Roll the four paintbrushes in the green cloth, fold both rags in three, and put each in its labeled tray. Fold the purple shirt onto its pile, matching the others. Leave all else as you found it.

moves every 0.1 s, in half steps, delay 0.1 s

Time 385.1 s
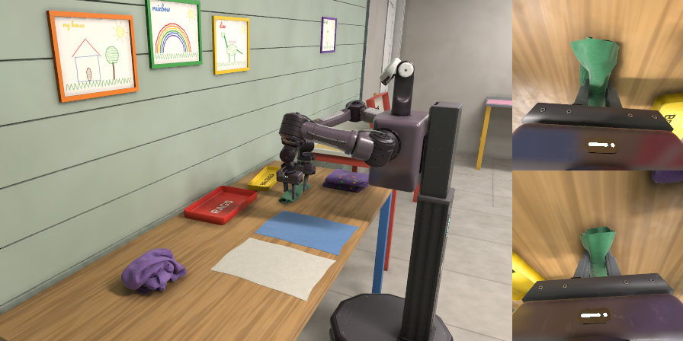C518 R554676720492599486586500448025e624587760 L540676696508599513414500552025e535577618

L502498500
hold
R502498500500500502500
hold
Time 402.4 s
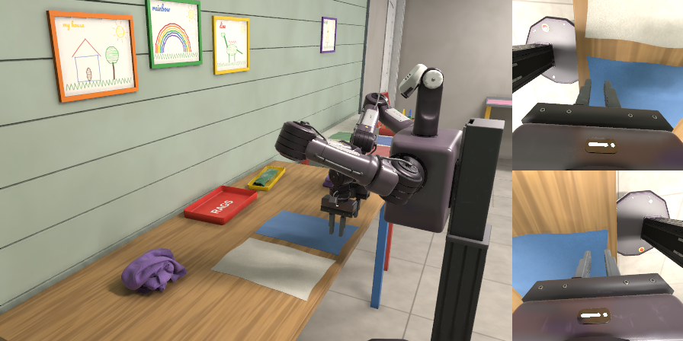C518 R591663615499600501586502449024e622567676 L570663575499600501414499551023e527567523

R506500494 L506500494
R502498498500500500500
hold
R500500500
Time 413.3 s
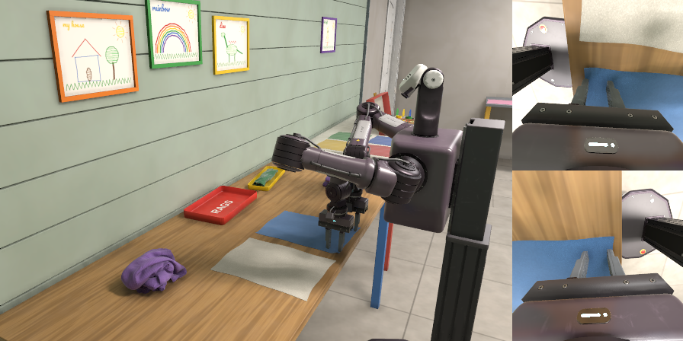C518 R590677615500600500586500448034e616577676 L568677575500600500414500552031e524576526

R502506500
hold
hold
hold
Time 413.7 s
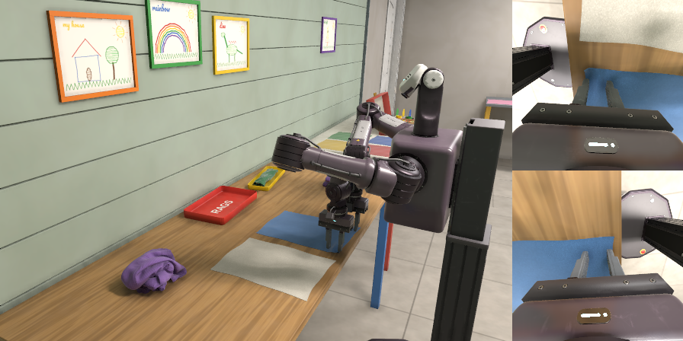C518 R590677615500600500586500448033e616577676 L568677575500600500414500552031e524576526

R502504500500500500508 L500504498500500500497
hold
R502506500500500500497 L502504498500500500497
hold
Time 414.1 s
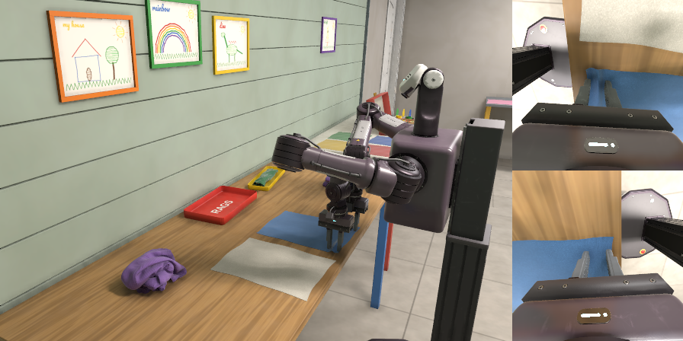C518 R590677615500600500586500448030e616577676 L568677575500600500414500552025e524576526

R502506500502500500497 L502504498500500500497
hold
R502504500500500500497 L500506498500500500497
hold
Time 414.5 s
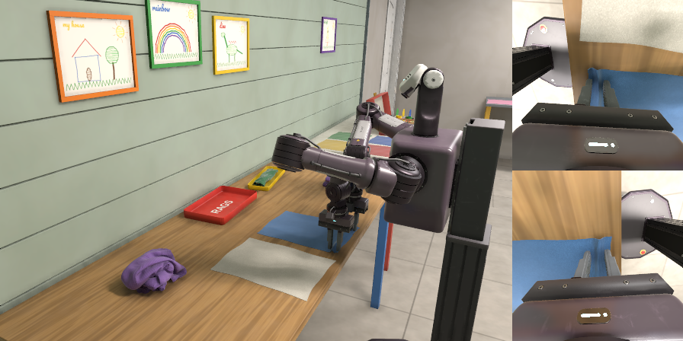C518 R590677615500600500586500448025e615577676 L568677575500600500414500552020e524576526

R502506500500500502497 L502506500500500502497
hold
R502506500500500500497 L500504498500500500497
hold
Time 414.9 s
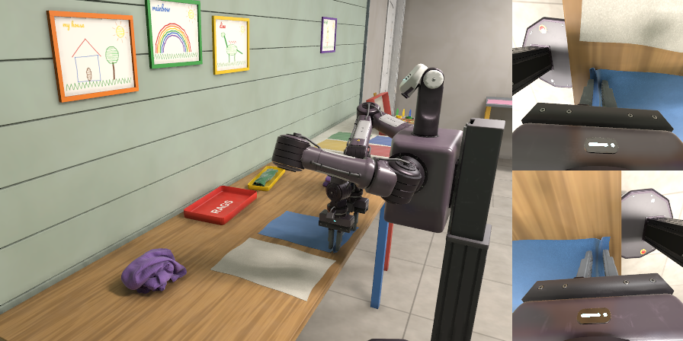C518 R590677615499600500586501448019e616577676 L568677575499600500414499552014e524576527

R500506500500500500497 L500504498500500500497
hold
R502504500500500500497 L502506500500500500497
hold
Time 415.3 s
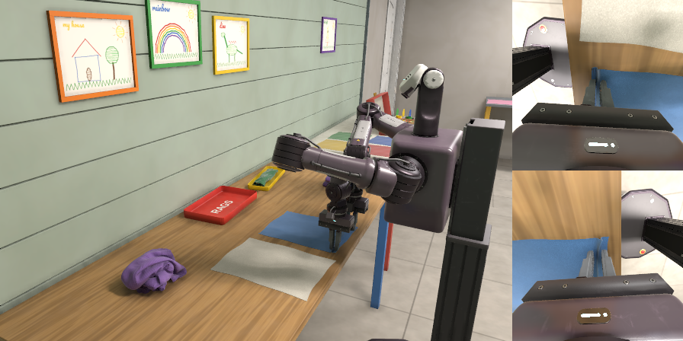C518 R591677615500600500586500449014e616577676 L568677575500600500414500552007e524576526

R502506500502500500497
L502504498
R500504500500500500497
hold
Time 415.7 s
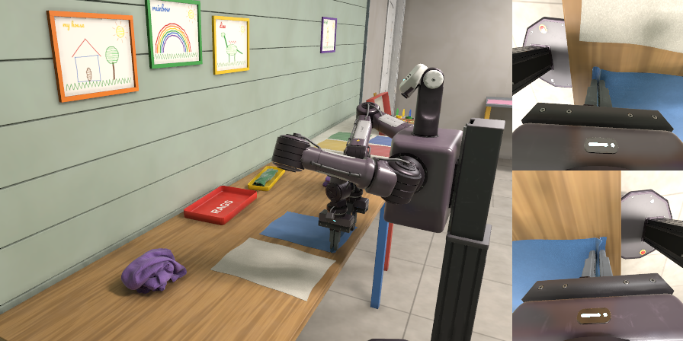C518 R591677615500600501586500449006e615577676 L568677575500600500414500552002e524576526

hold
R502506500 L502506498
hold
hold
R502504500 L502504498
hold
hold
R502506500 L502506498
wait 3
R500494500500502500500 L502494500
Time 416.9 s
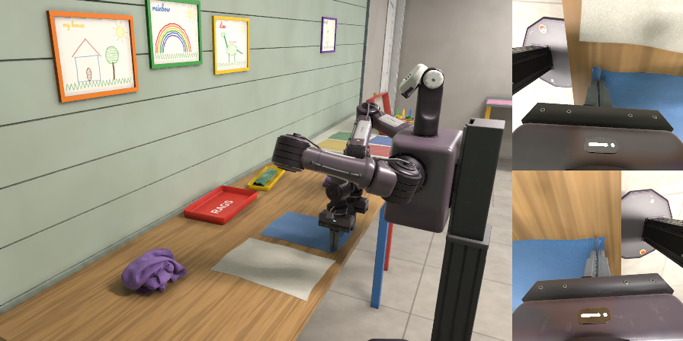C518 R590677615500600500586500449002e616577676 L568677575500600500414500552002e524576526

R500482502 L500482500
R498472502 L498472500500500498500
R494468502498500498500 L496466502498500496500
R490466504494500492500 L490466506496500492500
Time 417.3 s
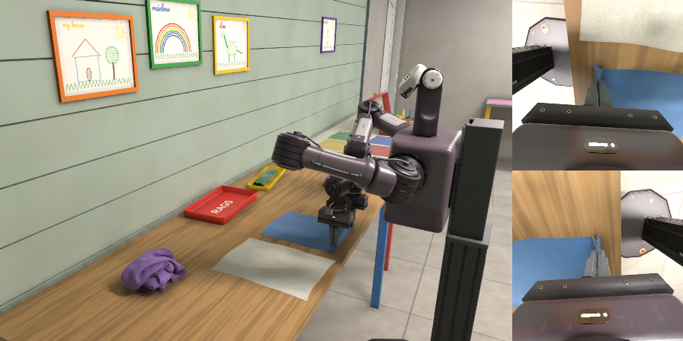C518 R590672615500600500585500448002e617575676 L567672576501600500414501552002e524574524

R484466509491500486500 L484466511492500488500
R479466515491500484500e510474496 L478468513489500484500
R475470515489500482500e504464488 L475470515489500482500e508476494
R471474517489500482500e496476488 L471472517489500482500e512468506
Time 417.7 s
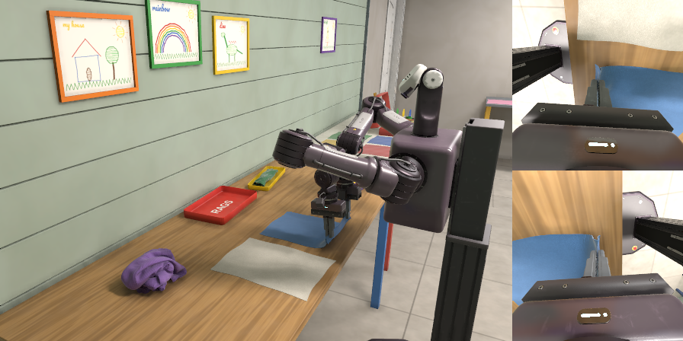C518 R586665618510599494585488448002e621571677 L563665578511599493415513551002e525572521

R467478519487500482500e486492489 L467478519489500482500e509478516
R463486523487500480500e475498485 L463488523489500480500
R461496523489500480500e465492475 L459496524487500480500
R461504523489500482500e459488467 L461504521487500482500e508498548
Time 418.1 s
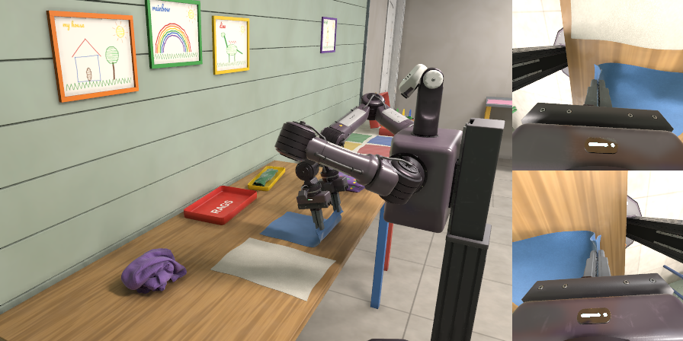C518 R578661622525596484582471450002e618567674 L555661583525596485418529550002e527567523

R463508523489500482500e455498468 L463508521489500482500e512490554
R467516521489500482500e451512468 L467516521489500484500e512502558
R471524519489500484500 L469522519489500484500e510516562
R475528515491500484500 L475528515489500484500
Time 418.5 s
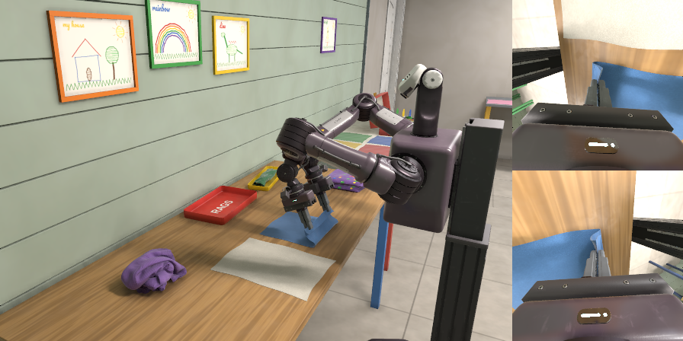C518 R569664627538590477577456454002e609567667 L547664588538590477423544546002e528567534

R478530513491500484500 L480530513491500484500
R484530509491500486500 L484530509491500486500
R490528506494500488500 L488530506492500488500
R496526504494500488500 L494528502494500490500
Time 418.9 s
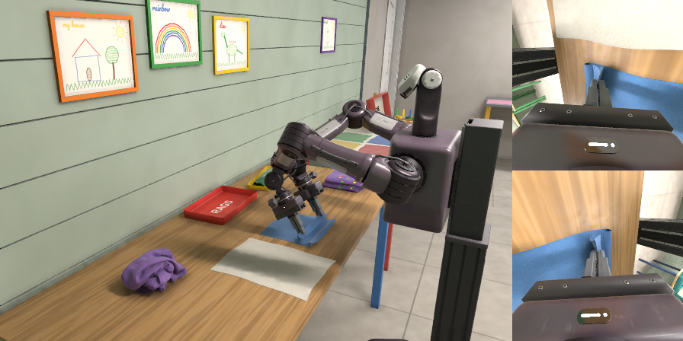C518 R564671630548583471571444457002e599573660 L542671591548583471429556543002e531572546

R498524502494500490500 L498522500496500492500
R498514498 L500512500498500494500
R502504498 L502506498498500498500
hold
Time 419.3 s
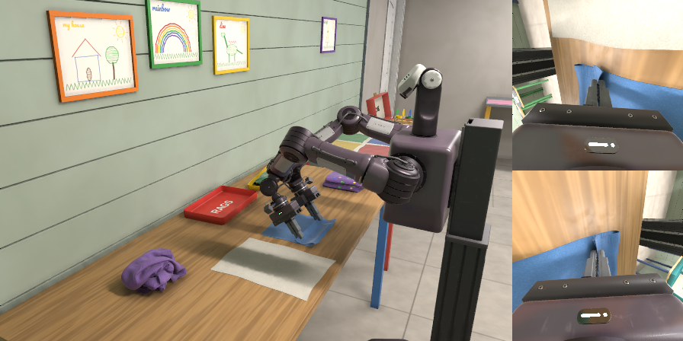C518 R563675631552579468567439459002e593578654 L541675591553579468433562541002e533577553

hold
hold
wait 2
L504500496
hold
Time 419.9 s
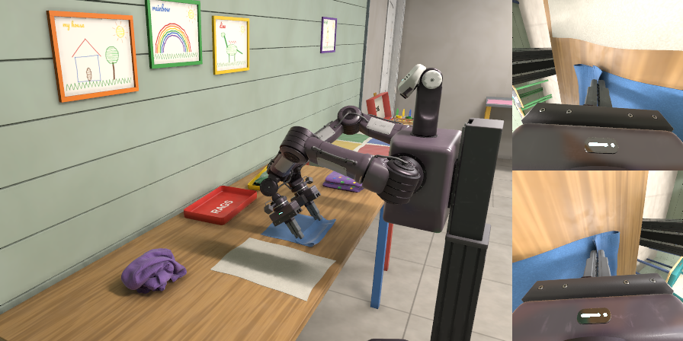C518 R563675631552579468568439459002e593578654 L541675591553579468433562541002e533577554

hold
hold
R502496500500500500516 L500496498500500500516
R500492500 L500492498
R498490500 L500490500
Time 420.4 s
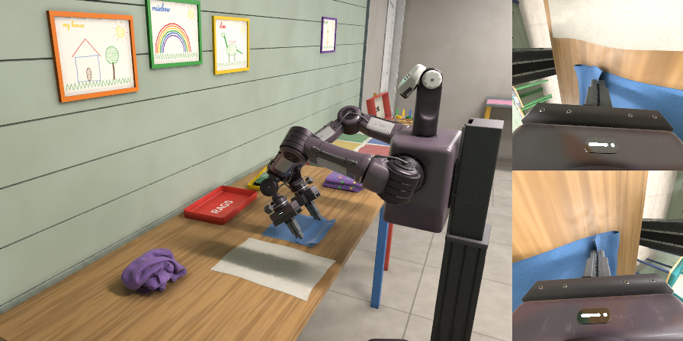C518 R563674631552579468568439459002e593577654 L541675591553579468433562541002e533577554

R500492498500500498500 L500492500
R502496498e491494484 L500494500
R502498498
hold
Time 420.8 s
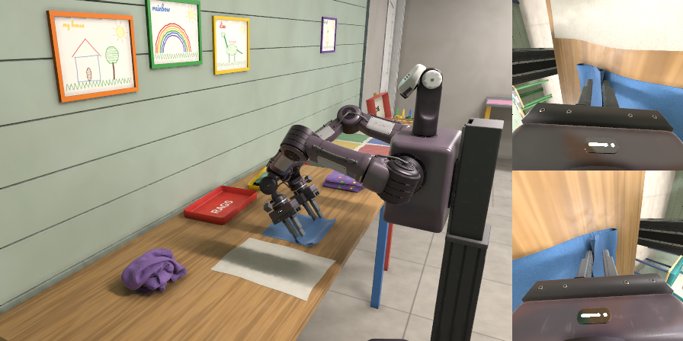C518 R563673631553579468567438459018e593576652 L540673591553579468433562541018e533576554

hold
hold
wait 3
R506498498
hold
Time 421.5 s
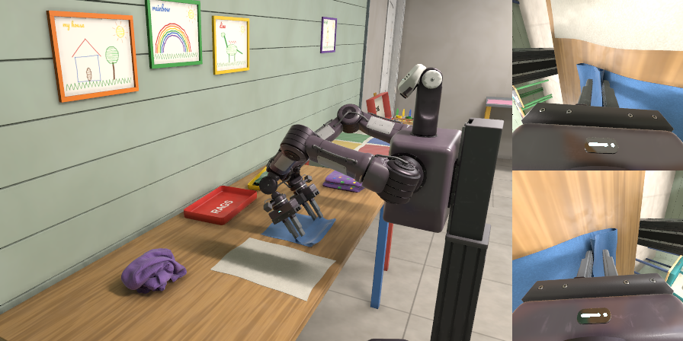C518 R563673631553579468567438459018e592576652 L540673591553579468433562541018e533576554

hold
hold
R498500502502500506518 L496500500502500504517
R492500506504500510500 L490500504506500510500
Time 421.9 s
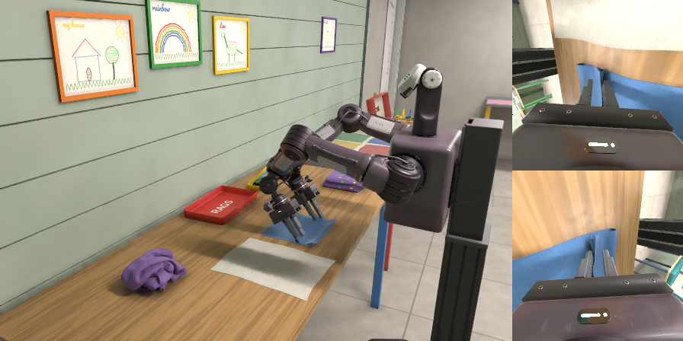C518 R563673631553579468567438459018e593575652 L540673591552579468432561541018e533576554

R486498509509500514500 L486498509509500514500
R482498511511500516500 L484498511511500516500
R480498511511500516500 L480500511511500516500
R480498513511500516500 L480498513511498516500
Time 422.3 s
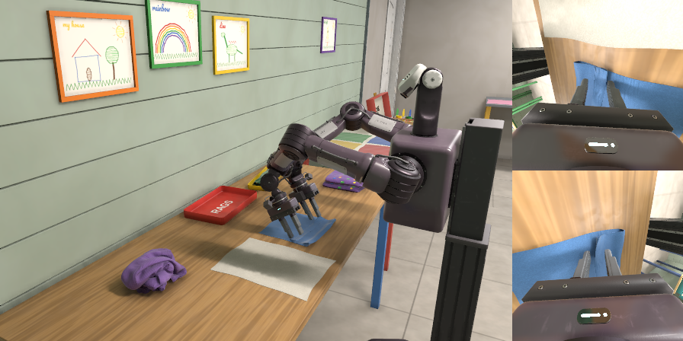C518 R559673633544586473573449455034e596574656 L536673594544586474427551545035e531574550

R480498513511500518500 L480496511511500518500
R482496513511500518500 L480496511511500518500
R480494511511500518500 L480496513511500518500
R480496511509500518500 L480494513511500518500
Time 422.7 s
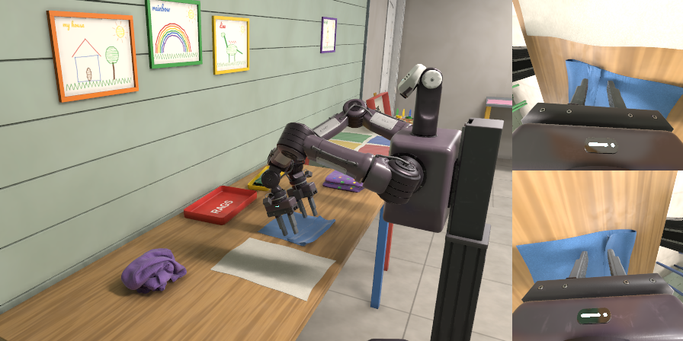C518 R554672636533593480579462452036e599572659 L531673596533593481421538548035e530572545

R480496513509500516500 L480494513511500516500
R479494515511500516500 L480494513511500516500
R477492515511500518500 L476494513511500518500
R475490517511500518500 L473490515511500518500
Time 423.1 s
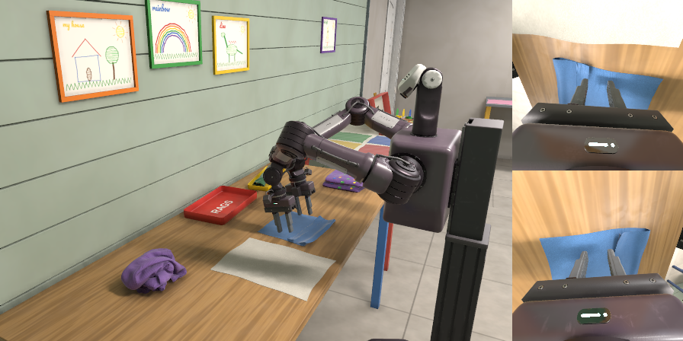C518 R549672639521597487583476450036e602570662 L526672600520597488417524550035e529570542

R471488519511500518500 L471486517511500518500e506484500
R467486519511500516500 L469486519511500516500e506486502
R467484521511500516500 L469484519509500516500
R469484519509500514500 L471484517509500514500
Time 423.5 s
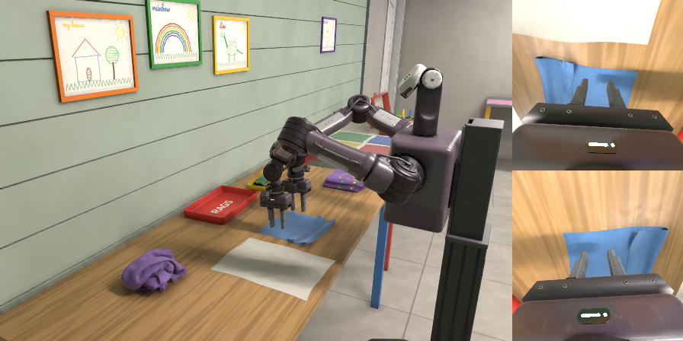C518 R542669644508600495585491448036e604568663 L519669604508600495415509551035e530567540

R475486515506500512500 L477486515506500512500
R482490511504500508500 L482490511504500508500
R492494506502500504500 L492494506504500504500
R498496502502500502500 L498498500502500502500
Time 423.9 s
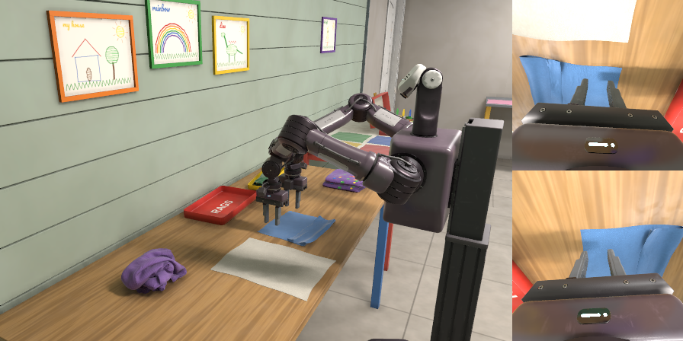C518 R537667647501600499585499448036e604567662 L514667607501600500414501552035e530566540

L502498498
hold
hold
hold
R518502487e504496502 L516502491
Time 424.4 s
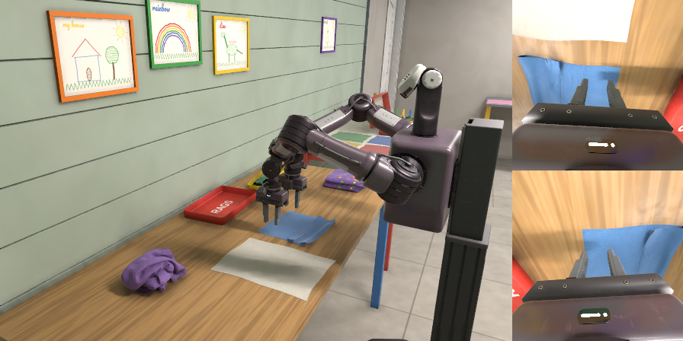C518 R536666647500600500585500448036e604566662 L514666607500600500414500552035e530566539

R535504475e512492508 L531504483
R551504462 L547504474
R558506456 L557506470
R562508454 L559508468
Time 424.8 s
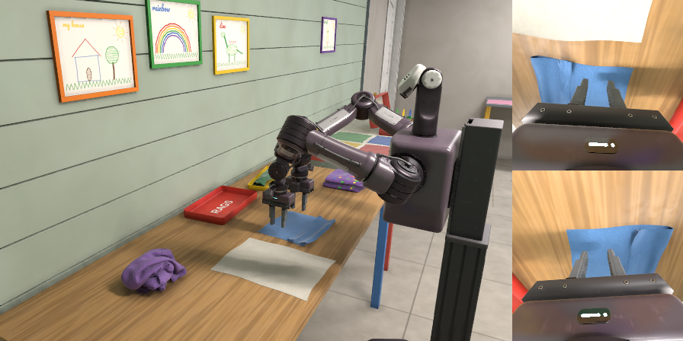C518 R545668641500600500585500448036e607565664 L522668603500600500414500552035e529565536

R560508454 L557510470
R557508458 L553508472e498498488
R551508462 L549506474
R541506470 L539504479
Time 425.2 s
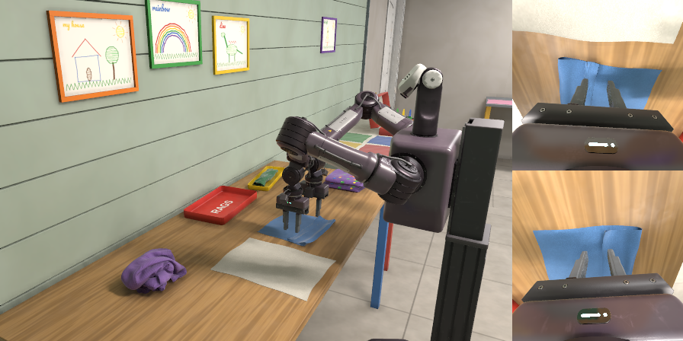C518 R557670632500600500585500448036e612565668 L534670597500600500414500552035e528565531

R529504477e502498500 L529504485
R516500487 L516502491
hold
hold
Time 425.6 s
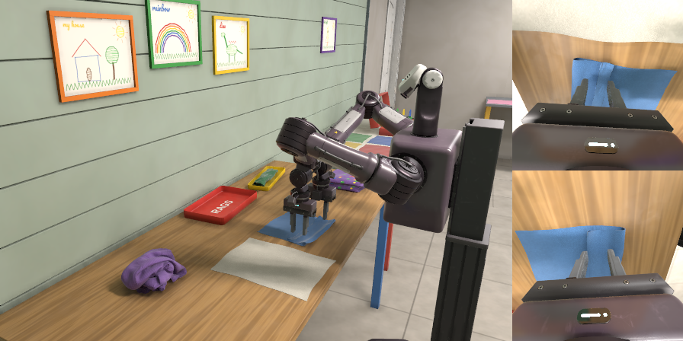C518 R562670628500600500585500448036e613565669 L539670594500600500414500552035e528565529

R502500498
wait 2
R494500510 L490500504
R487502522 L476502509
R479504535 L464506513
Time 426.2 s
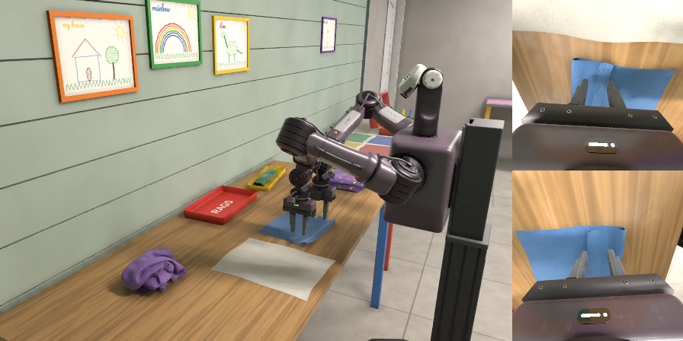C518 R562670628500600500585500448036e613565669 L538670594500600500414500552035e528565529

R475506539 L459506516
R475510535 L463510515
R481516529 L470516513
R489520516 L482520509e501510520
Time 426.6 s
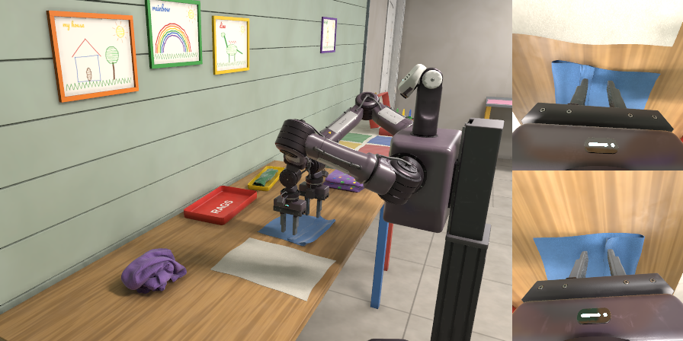C518 R556672636500600500585499448036e613566670 L529672598501600500414500552035e528567532

R494518506 L492518504
R498510502 L496510500
hold
hold
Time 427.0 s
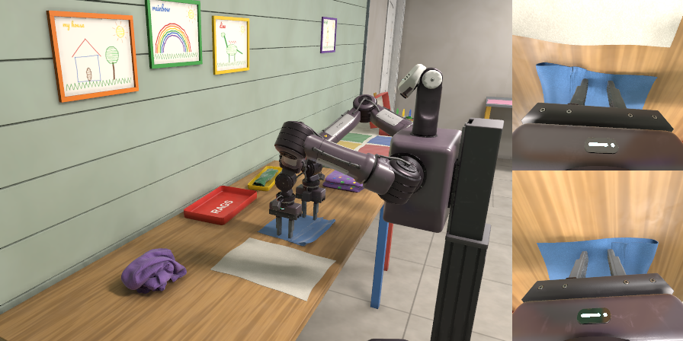C518 R554676639501600500585499448036e611569670 L526676599500600500414500552035e527569534

hold
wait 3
R500500500
hold
hold
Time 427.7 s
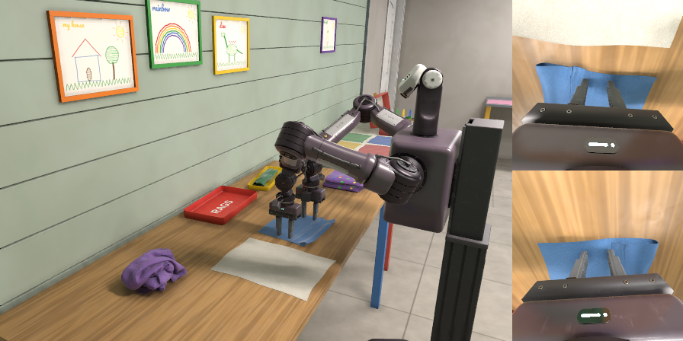C518 R554676639500600500585500448036e611569670 L526676599500600500414500552035e527569534

hold
R500500498 L502500500
R500502498 L502502500
R502504498 L502504500
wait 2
R502506500
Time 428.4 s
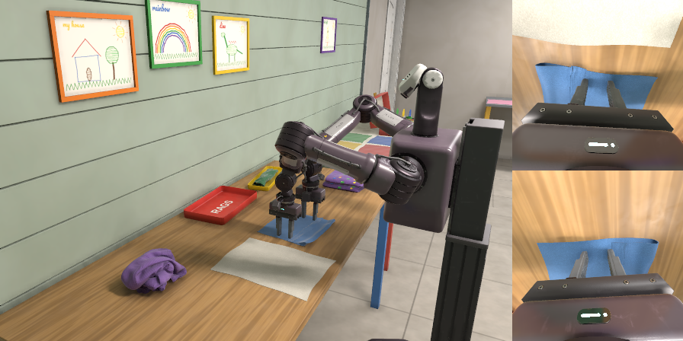C518 R554676639501600500585499448036e611569670 L526676599500600500414500552035e527569534

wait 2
R502506500500500500497 L502504498500500500497
hold
R502506498500500502500
R502504498500500502508 L500504500502500502497
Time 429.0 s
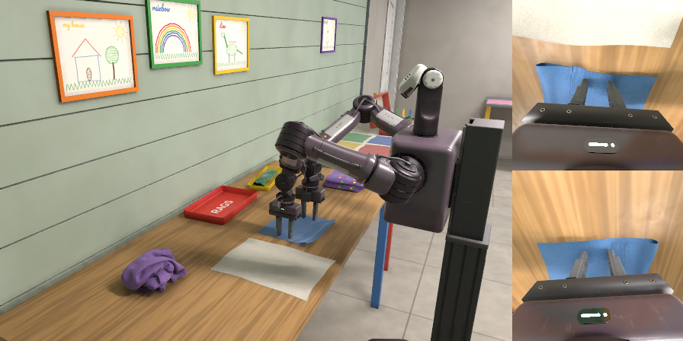C518 R554676639501600500586499448036e610569669 L526676599501600500414501552033e527569534

L500504500
R500506500500500502497 L500504500500500500497
hold
L500506500502500502497
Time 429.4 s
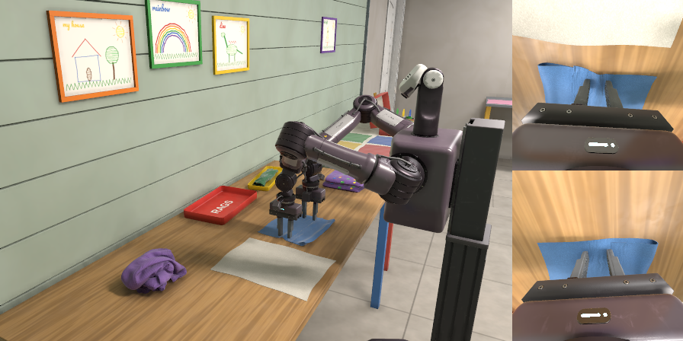C518 R554676639501600500586499448034e611569670 L527676599501600500414501552028e527569535

R500506500500500500508
R500504500 L500506500502500500497
R500504500502500502497 L500506500500500500500
L500506500500500502497
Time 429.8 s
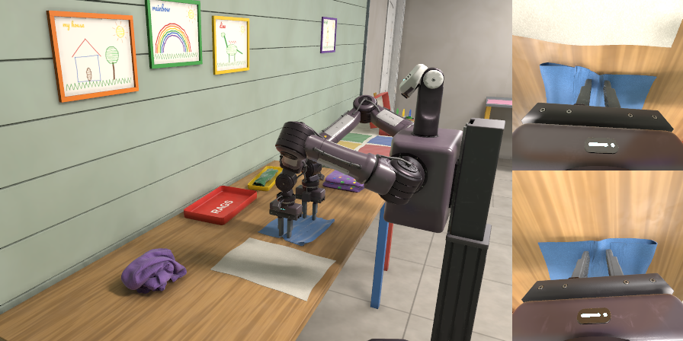C518 R554676639501600499586499448030e610569670 L527676599501600500414501552022e527569534

R502506500 L500504500
L500504500502500500497
hold
R500504500500500502497 L498504500502500502497
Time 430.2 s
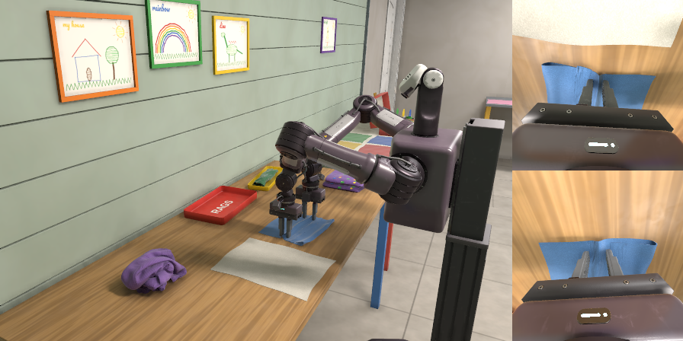C518 R554676639501600500586499449028e610569669 L527676599501600500414501552017e527569535

L498506500
R500506500500502500497 L500506500500500500497
hold
R500506500500500502497 L500506498500500500497
